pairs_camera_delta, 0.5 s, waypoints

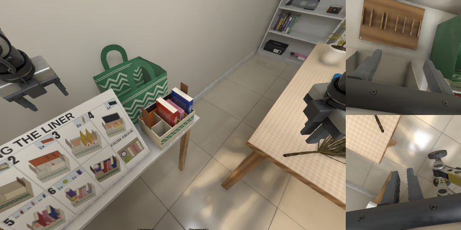R 341 50 356, 17 64 75, -5 76 -64, 15. L -363 -48 419, -22 39 89, 70 -57 42, 75. Base. Head 0 50. Camera 574, 0 -64 -77

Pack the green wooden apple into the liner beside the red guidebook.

R: position x=+0 y=+0 z=+0 rotation rx=+0.0 ry=+0.0 rz=+0.0 | L: position x=-101 y=+73 z=-14 rotation rx=-2.2 ry=+0.9 rz=-1.0 | base forward=+0 left=+0 turn_left=+0.0
